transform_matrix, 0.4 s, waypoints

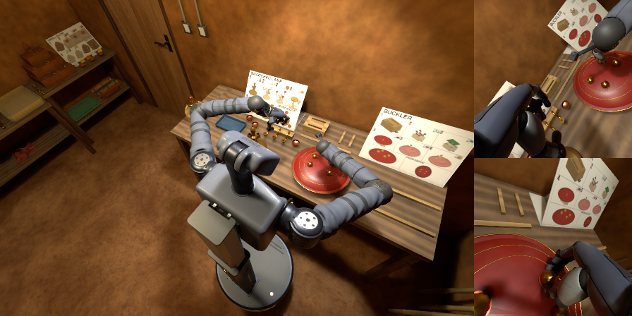R 596 -170 95, 0 0 -100, 74 -67 0, 20, tips 12 28 124, 25 64 125, 6 63 125, -10 43 56, -22 42 51. L 489 130 312, 0 0 -100, -89 45 0, 29, tips 16 -17 107, 17 -77 108, 6 -44 74, -10 -40 66, -21 -39 60. Base. Camera -213 -275 1165, 41 44 -80, 60 -79 -12
right matrix: 0.670 0.743 -0.001 0.596 0.743 -0.670 0.001 -0.170 0.000 -0.001 -1.000 0.095; gripper: 0.020; thumb: 0.012 0.028 0.124; index: 0.025 0.064 0.125; middle: 0.006 0.063 0.125; ring: -0.010 0.043 0.056; little: -0.022 0.042 0.051
left matrix: -0.447 -0.895 0.001 0.489 -0.895 0.447 -0.002 0.130 0.001 -0.002 -1.000 0.312; gripper: 0.029; thumb: 0.016 -0.017 0.107; index: 0.017 -0.077 0.108; middle: 0.006 -0.044 0.074; ring: -0.010 -0.040 0.066; little: -0.021 -0.039 0.060
base: 0.000 0.000 0.000

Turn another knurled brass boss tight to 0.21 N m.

right matrix: 0.669 0.743 -0.001 0.596 0.743 -0.669 0.001 -0.170 0.000 -0.002 -1.000 0.094; gripper: 0.005; thumb: 0.024 0.058 0.112; index: 0.021 0.047 0.119; middle: 0.006 0.050 0.119
left matrix: -0.447 -0.895 0.000 0.490 -0.895 0.447 -0.002 0.130 0.001 -0.001 -1.000 0.312; thumb: 0.016 -0.016 0.107
base: 0.000 0.000 -0.001
